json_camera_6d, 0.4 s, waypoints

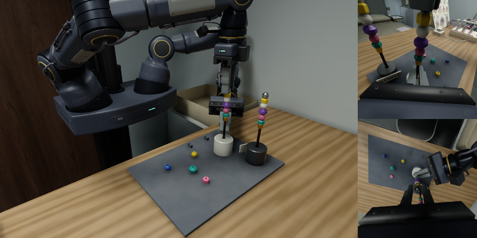R 136 -87 603, 2 90 44, 54 -38 75, 24. L 138 32 660, -19 77 -61, -98 -8 20, 6. Base. Camera 1189, -2 -90 -44
{"right": {"position": [0.136, -0.087, 0.603], "rotation": [-0.843, -0.219, 0.492, 0.538, -0.380, 0.752], "gripper": 0.024}, "left": {"position": [0.138, 0.032, 0.660], "rotation": [-0.106, -0.635, -0.766, -0.976, -0.080, 0.201], "gripper": 0.006}, "base": [0.000, 0.000, 0.000]}

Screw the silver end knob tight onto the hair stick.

{"right": {"position": [0.136, -0.087, 0.603], "rotation": [-0.842, -0.220, 0.492, 0.539, -0.379, 0.752], "gripper": 0.020}, "left": {"position": [0.138, 0.032, 0.659], "rotation": [-0.107, -0.635, -0.765, -0.977, -0.078, 0.201], "gripper": 0.000}, "base": [0.000, 0.000, 0.000]}
